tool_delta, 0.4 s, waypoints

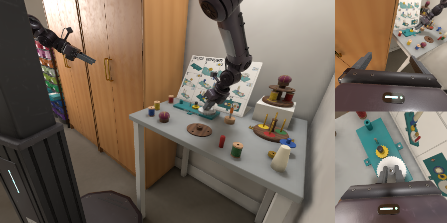R 220 307 775, -24 86 46, 88 0 47, 20. L -400 120 897, 84 49 22, 29 -8 -95, 110. Base. Camera 347, 2 40 92, 100 -5 0

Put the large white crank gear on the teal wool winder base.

R500500502500500500512 L500499501 B500500500
